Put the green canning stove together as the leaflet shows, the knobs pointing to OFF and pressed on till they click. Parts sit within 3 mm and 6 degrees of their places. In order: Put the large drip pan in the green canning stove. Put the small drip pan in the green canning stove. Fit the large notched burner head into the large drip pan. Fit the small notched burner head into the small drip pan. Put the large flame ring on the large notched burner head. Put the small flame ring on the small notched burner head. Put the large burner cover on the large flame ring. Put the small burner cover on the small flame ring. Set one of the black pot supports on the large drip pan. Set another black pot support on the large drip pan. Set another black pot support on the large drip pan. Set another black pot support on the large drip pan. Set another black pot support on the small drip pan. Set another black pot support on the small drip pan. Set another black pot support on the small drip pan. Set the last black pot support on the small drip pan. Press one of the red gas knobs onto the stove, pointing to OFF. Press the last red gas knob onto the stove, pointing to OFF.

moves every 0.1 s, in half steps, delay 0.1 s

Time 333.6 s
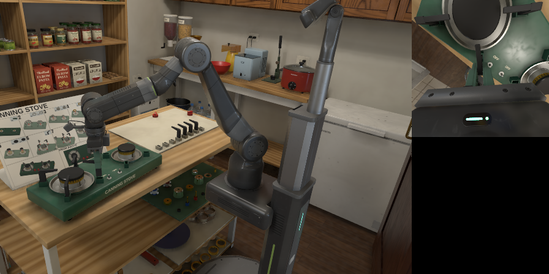C525 R412651498500600500479500598010e492548512

hold
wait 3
R504496503
hold
hold
hold
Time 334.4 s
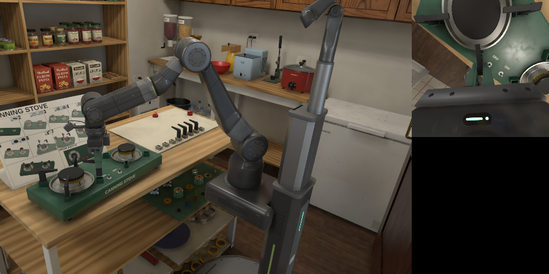C525 R412651498500600500478500598010e492548512

R503504501501502502500
R504510503
R504514503
R503516501
R503518501
R501518502
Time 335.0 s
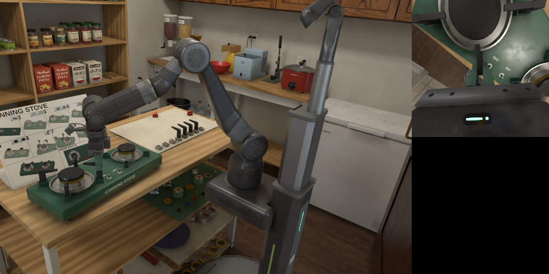C525 R412655498500600500479500598010e491549511

R501516502
R503516501
hold
hold
R503502501
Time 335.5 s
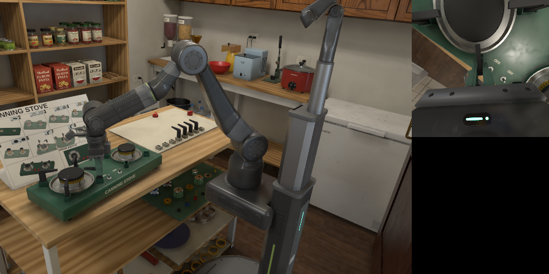C525 R412659498500600500479500598010e490550511

R503506501
hold
hold
R503506501500500500510
hold
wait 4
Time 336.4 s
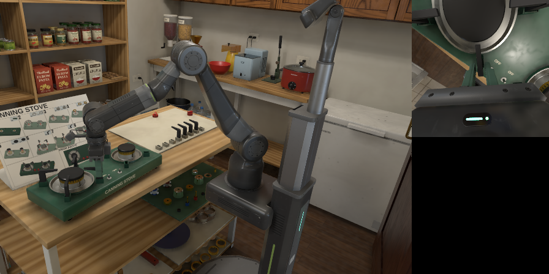C525 R412660498500600500479500598020e489551511

hold
hold
R501484502
R501468502
R503452501
R506444508500502500500
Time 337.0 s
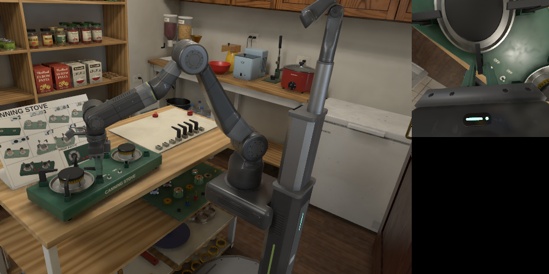C525 R412657499500600500479500598020e491549511

R521450537500508500500
R535464570500514500500
R545480589500516500500
R549494598500518500505
R550502600500520500500
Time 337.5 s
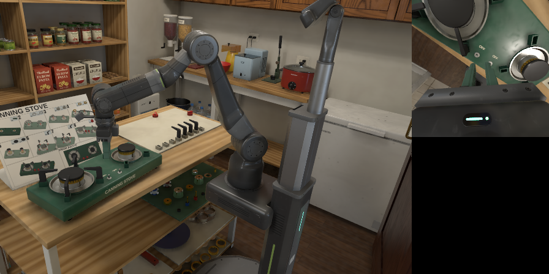C525 R419646511500600500487500599020e499542519

R550506598500520500500
R551508597502518499500
R552508599502518499500
R549506598500520500500
R549506598500520500500
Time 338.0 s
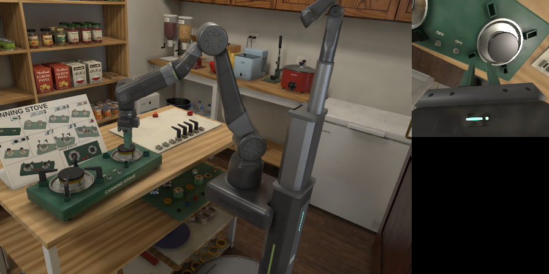C525 R432648538500600500506500600025e508536530

R550506600500518500500
R550508600502518499500
R549508598502520499500
R549508598502520499500
R550508600500520500500
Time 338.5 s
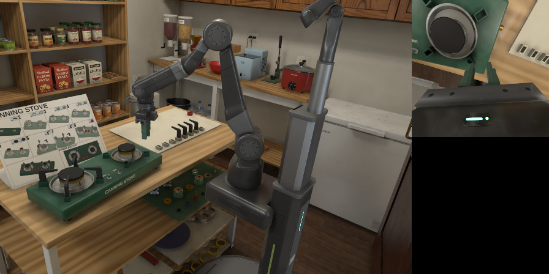C525 R445650565500600500524500597025e513534540

R552508599500518500500
R549508598502518499500
R549508598502520499500
R549508598502520499500
R549508598502518499500
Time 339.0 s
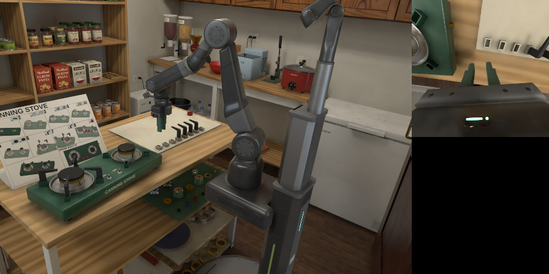C525 R458653593500600499541501591025e516535551

R549510598502518499500
R549514596502520499500
R544522592502518499500
R540528580502516499500
R528528555502510499500
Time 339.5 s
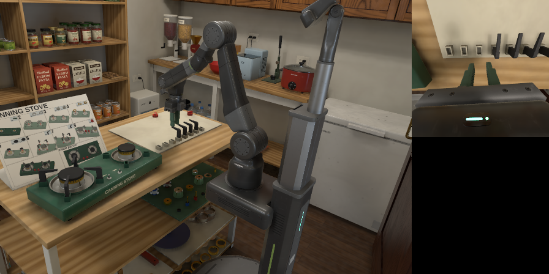C525 R471657619500600499557500582025e515538564

R513524527501506502500
R504514509
R503504501502500499500
hold
hold
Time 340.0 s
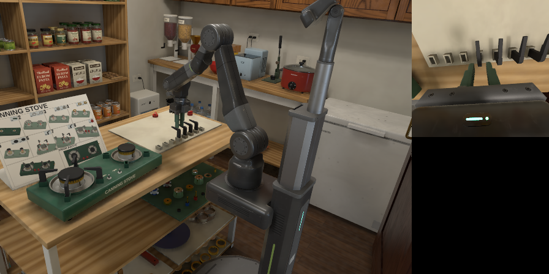C525 R475662627500600500561500579025e513541571

hold
hold
R501498497
R500498496
hold
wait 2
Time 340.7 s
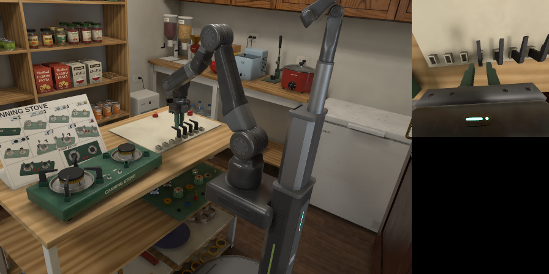C525 R475662627500600500561500579025e513541570

R501510497
R501522497
R502532499
R502536499
R503534496
R501526497
